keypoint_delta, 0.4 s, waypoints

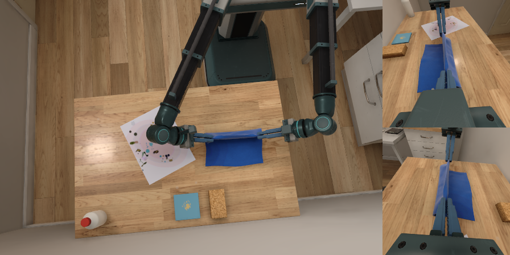R 75 1090 193, 78 62 5, 6 0 -100, 4. L 277 1090 206, -78 63 -3, -5 0 100, 4. Camera 1172, 0 98 21, 100 0 0

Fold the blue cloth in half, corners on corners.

R520513437476526493476526502 L492513436524526496524526505
